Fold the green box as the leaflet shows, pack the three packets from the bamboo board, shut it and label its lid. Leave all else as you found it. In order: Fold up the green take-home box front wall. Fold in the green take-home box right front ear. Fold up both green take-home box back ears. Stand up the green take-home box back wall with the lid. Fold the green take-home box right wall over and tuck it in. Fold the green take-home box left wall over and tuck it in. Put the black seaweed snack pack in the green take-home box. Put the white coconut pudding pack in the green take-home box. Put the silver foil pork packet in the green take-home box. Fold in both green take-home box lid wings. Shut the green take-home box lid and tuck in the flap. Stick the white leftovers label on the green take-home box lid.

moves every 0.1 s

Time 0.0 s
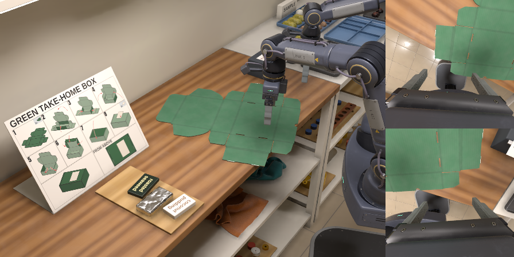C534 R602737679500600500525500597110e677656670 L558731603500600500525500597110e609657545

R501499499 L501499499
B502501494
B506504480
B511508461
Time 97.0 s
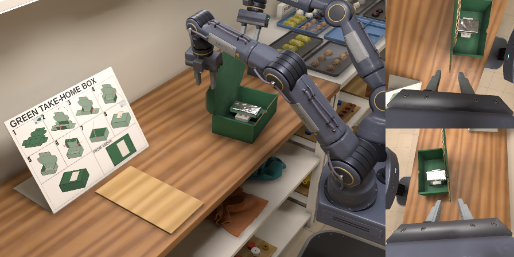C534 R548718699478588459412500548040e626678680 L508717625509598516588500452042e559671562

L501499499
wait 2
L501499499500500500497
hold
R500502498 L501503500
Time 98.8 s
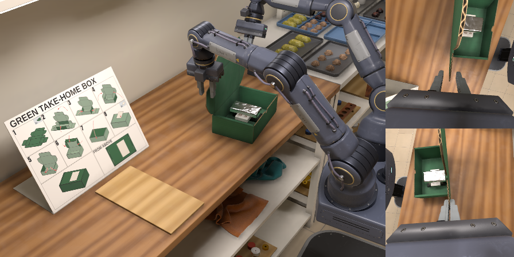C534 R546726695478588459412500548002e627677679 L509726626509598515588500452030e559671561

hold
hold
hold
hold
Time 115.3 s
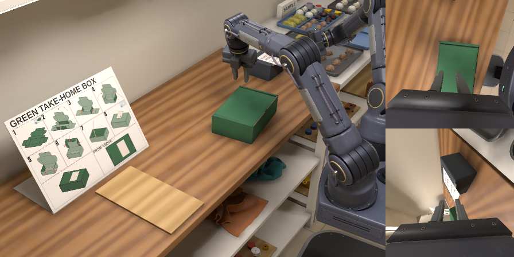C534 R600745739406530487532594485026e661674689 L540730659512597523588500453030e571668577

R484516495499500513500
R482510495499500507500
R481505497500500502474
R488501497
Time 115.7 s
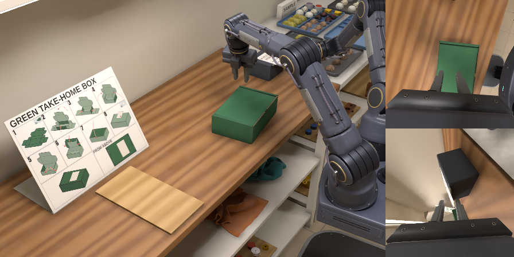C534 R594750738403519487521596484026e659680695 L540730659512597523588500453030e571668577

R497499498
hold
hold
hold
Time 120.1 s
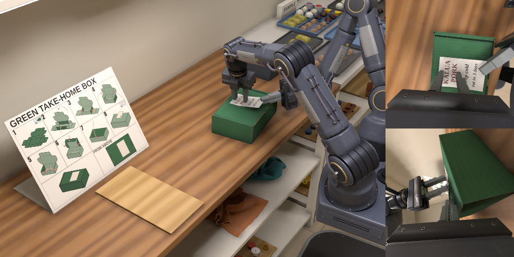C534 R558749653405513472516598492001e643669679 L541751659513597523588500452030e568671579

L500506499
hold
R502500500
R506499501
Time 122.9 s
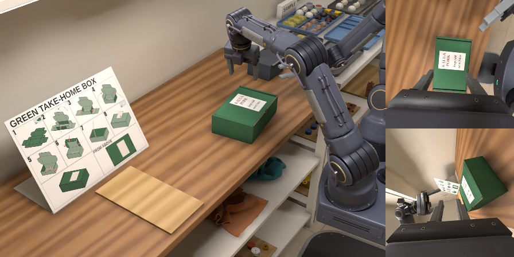C534 R576729671405512472515598492030e670658664 L541721650512597523588500452079e573664569

L499496499
hold
hold
hold
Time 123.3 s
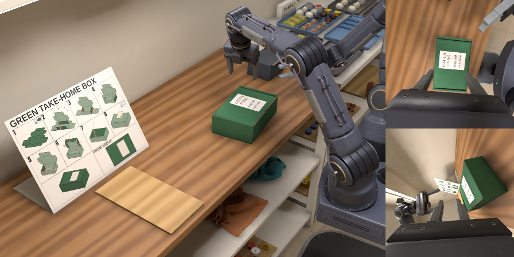C534 R576730671405512472515598492030e670658664 L541721650512597523588500452079e573664569

hold
hold
hold
hold
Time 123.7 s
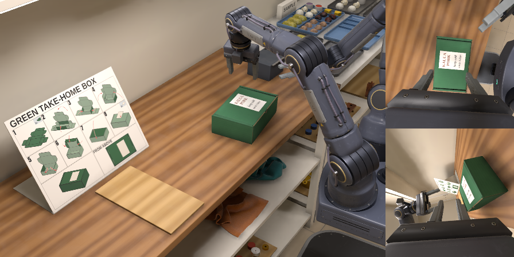C534 R576730671405512472515598492030e670658664 L541721650512597523588500452079e573664569

done
